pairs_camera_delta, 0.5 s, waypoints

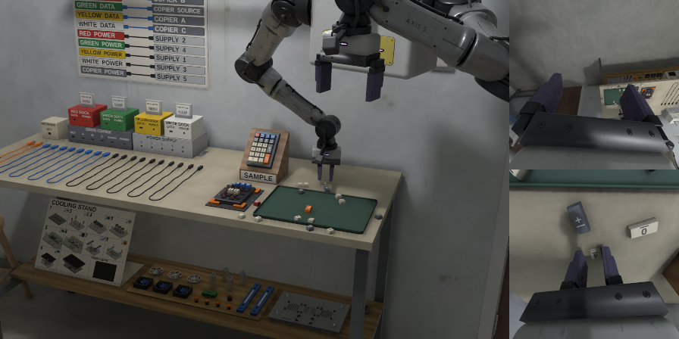R 243 22 2124, -1 94 35, -99 -7 14, 27. L 172 -149 1146, -1 94 35, -79 -22 58, 94. Base. Camera 800, 1 -94 -35

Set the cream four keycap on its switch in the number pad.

R: position x=-2 y=+17 z=+10 rotation rx=+0.4 ry=+0.0 rz=-0.1 grip=-13 | L: position x=+0 y=+0 z=+0 | base forward=+0 left=+0 turn_left=+0.0
